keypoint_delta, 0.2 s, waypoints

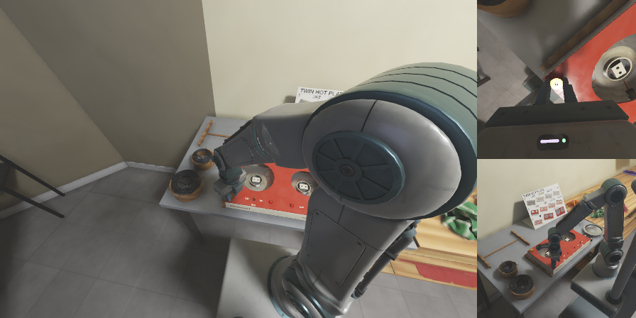R -27 555 305, 0 100 0, 71 0 70, 23. Base. Camera 633, 0 75 66, 100 0 0

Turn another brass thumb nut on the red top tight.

R500499500511500527489500477 B500500500
